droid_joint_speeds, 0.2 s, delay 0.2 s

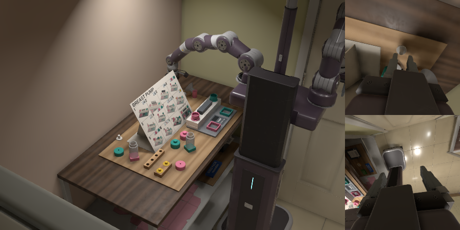R joints 3 5 15 139 0 21 -3, 288 -198 1140, 0 0 -100, 0 -100 0, 94. L joints 83 67 29 40 0 44 11, 120 700 924, 0 0 -100, 100 7 0, 28. Torso joints 886. Base. Camera -1659 -435 2250, 69 44 -58, 54 -84 0

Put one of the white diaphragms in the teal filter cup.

[0.00, 0.00, 0.00, 0.00, 0.00, 0.00, 0.00, 0.00, 0.00, 0.00, 0.00, 0.00, 0.00, 0.00, 0.00, 0.71, 0.000, 0.000, 0.000, 0.00]
